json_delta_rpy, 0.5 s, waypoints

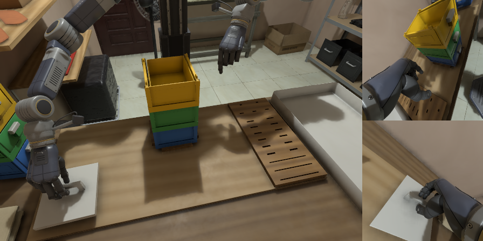R 637 -461 84, 9 1 -100, 99 5 9, 26, tips 15 26 124, 23 67 125, 6 67 125, -10 41 66, -22 39 60. L 346 116 244, 0 0 -100, -77 64 0, 36, tips 15 -12 124, 15 -81 125, 6 -44 74, -10 -40 66, -21 -39 60. Base. Camera 980 -164 627, -70 12 -70, 19 98 -2

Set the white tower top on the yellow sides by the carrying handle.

{"right": {"position": {"x": 0.1, "y": 0.1, "z": 0.0}, "grip": 0.10, "thumb": {"thumb_x": 0.1, "thumb_y": 8.6, "thumb_z": 0.0}, "index": {"index_x": 0.0, "index_y": -6.8, "index_z": 0.1}, "middle": {"middle_x": 0.0, "middle_y": -9.8, "middle_z": 0.0}, "ring": {"ring_x": 0.0, "ring_y": 0.0, "ring_z": -0.5}, "little": {"little_x": 0.4, "little_y": 0.5, "little_z": -0.3}}, "left": {"position": {"x": 0.0, "y": -0.2, "z": 0.1}, "grip": 0.38, "thumb": {"thumb_x": 0.1, "thumb_y": 0.3, "thumb_z": 0.0}, "index": {"index_x": 0.0, "index_y": -0.5, "index_z": 0.0}, "middle": {"middle_x": 0.0, "middle_y": 0.0, "middle_z": -0.4}, "ring": {"ring_x": 0.0, "ring_y": 0.0, "ring_z": 0.2}, "little": {"little_x": 0.3, "little_y": -0.4, "little_z": 0.0}}, "base": {"forward": 0.0, "left": 0.1, "turn_left": 0.0}}
